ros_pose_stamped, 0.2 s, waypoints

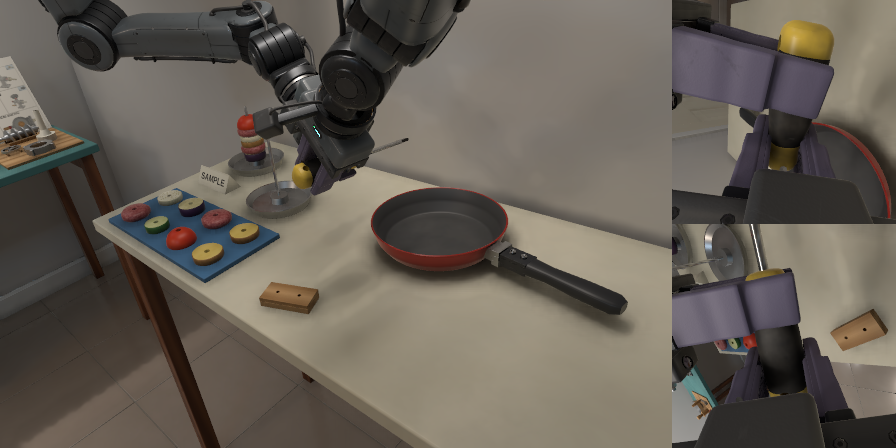R 280 -129 196, 0 64 -77, 1 -77 -64, 32. L 334 -131 190, 0 -77 -64, -7 64 -77, 24. Base. Camera -15 -672 475, 43 74 -51, 82 -56 -12
right_pose: {position: {x: 0.2800, y: -0.1285, z: 0.1956}, orientation: {x: -0.940, y: -0.002, z: -0.002, w: 0.340}}
right_gripper: {position: 0.0324}
left_pose: {position: {x: 0.3335, y: -0.1310, z: 0.1903}, orientation: {x: 0.030, y: -0.904, z: 0.425, w: 0.013}}
left_gripper: {position: 0.0241}
base: {forward: 0.0000, left: 0.0000, turn_left: 0.000}

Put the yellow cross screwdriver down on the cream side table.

right_pose: {position: {x: 0.2800, y: -0.1286, z: 0.1957}, orientation: {x: -0.940, y: -0.002, z: -0.002, w: 0.341}}
right_gripper: {position: 0.0000}
left_pose: {position: {x: 0.3335, y: -0.1309, z: 0.1904}, orientation: {x: 0.030, y: -0.905, z: 0.425, w: 0.013}}
left_gripper: {position: 0.0421}
base: {forward: -0.0002, left: 0.0002, turn_left: 0.000}
